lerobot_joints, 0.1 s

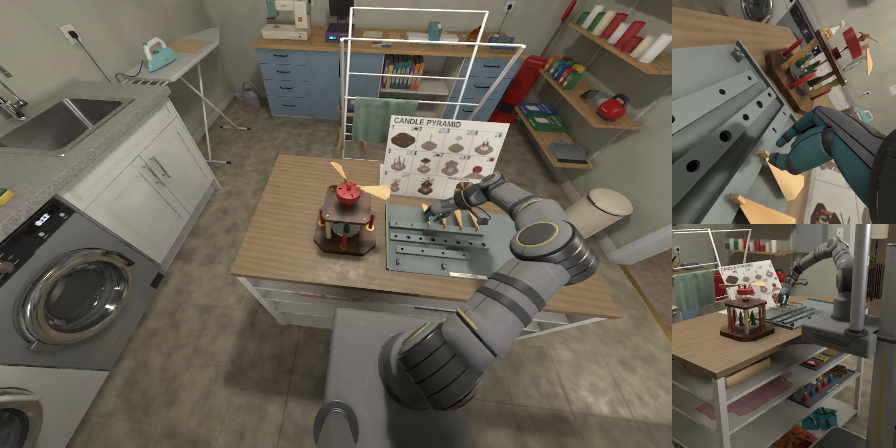R joints 50 59 38 72 5 66 -119, 524 -120 67, 14 0 -99, 1 100 0, 4, tips 12 28 104, 13 52 105, 6 36 62. Torso joints 587. Base. Camera 12 166 709, 58 7 -81, 11 -99 0
{"j1.pos": 50.0, "j2.pos": 59.2, "j3.pos": 38.5, "j4.pos": 71.9, "j5.pos": 4.8, "j6.pos": 65.8, "j7.pos": -119.4, "grip.pos": 5, "thumb_x.pos": 12.2, "thumb_y.pos": 27.6, "thumb_z.pos": 104.0, "index_x.pos": 13.1, "index_y.pos": 51.8, "index_z.pos": 105.5, "middle_x.pos": 5.6, "middle_y.pos": 36.5, "middle_z.pos": 62.2, "t1.pos": 587.4, "forward.pos": 0.0, "left.pos": 0.0, "turn_left.pos": 0.0}

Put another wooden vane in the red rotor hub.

{"j1.pos": 49.8, "j2.pos": 59.7, "j3.pos": 38.4, "j4.pos": 71.6, "j5.pos": 4.6, "j6.pos": 65.8, "j7.pos": -119.7, "grip.pos": 5, "thumb_x.pos": 11.7, "thumb_y.pos": 27.1, "thumb_z.pos": 104.0, "index_x.pos": 13.1, "index_y.pos": 51.8, "index_z.pos": 105.5, "middle_x.pos": 5.5, "middle_y.pos": 36.2, "middle_z.pos": 61.9, "t1.pos": 587.4, "forward.pos": 0.0, "left.pos": -0.1, "turn_left.pos": 0.0}
